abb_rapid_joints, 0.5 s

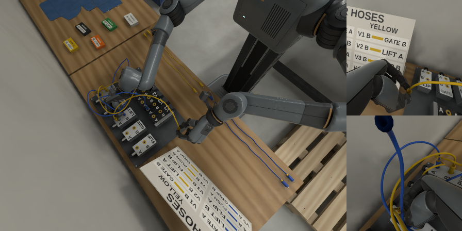R joints 61 30 -60 57 35 -54 133, 815 -137 67, 48 54 -69, 43 -83 -35, 0, tips 12 32 124, 24 51 124, 6 45 63, -14 43 56. L joints 72 73 -87 119 33 -47 142, 629 118 152, 28 -61 -74, -82 -56 15, 0, tips 17 -37 122, 25 -58 124, 6 -45 63, -14 -42 56. Torso joints 633. Base. Camera 729 240 754, -18 -29 -94, -78 62 -5
T_ROB_R: MoveAbsJ [60.6,29.6,-60.4,57.4,35.5,-54.0,132.7], vmax, fine, tool0;
T_ROB_R: g_MoveTo 0.0;
T_ROB_R: Set_thumb [11.5,32.1,123.9];
T_ROB_R: Set_index [23.9,51.2,123.8];
T_ROB_R: Set_middle [5.6,45.0,63.3];
T_ROB_R: Set_ring [-13.5,42.6,56.0];
T_ROB_L: MoveAbsJ [72.0,73.3,-87.5,119.4,32.8,-46.9,142.0], vmax, fine, tool0;
T_ROB_L: g_MoveTo 0.0;
T_ROB_L: Set_thumb [17.1,-36.9,122.4];
T_ROB_L: Set_index [24.5,-58.5,124.4];
T_ROB_L: Set_middle [5.6,-45.1,63.4];
T_ROB_L: Set_ring [-13.5,-42.4,56.2];
Set_torso [632.5];
Set_base [0.0,0.0,0.0];

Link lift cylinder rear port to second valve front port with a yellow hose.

T_ROB_R: MoveAbsJ [60.7,28.0,-61.2,54.1,35.9,-52.7,132.0], vmax, fine, tool0;
T_ROB_R: Set_thumb [18.9,57.6,115.4];
T_ROB_R: Set_index [22.1,33.8,114.7];
T_ROB_R: Set_middle [5.6,45.0,63.2];
T_ROB_R: Set_ring [-13.4,42.2,56.4];
T_ROB_L: MoveAbsJ [72.1,72.8,-87.6,118.7,33.4,-46.7,141.6], vmax, fine, tool0;
T_ROB_L: Set_thumb [22.5,-54.4,115.4];
T_ROB_L: Set_index [23.6,-39.7,116.2];
T_ROB_L: Set_middle [5.6,-45.2,63.5];
T_ROB_L: Set_ring [-13.4,-42.4,56.1];
Set_base [0.0,-0.1,0.0];
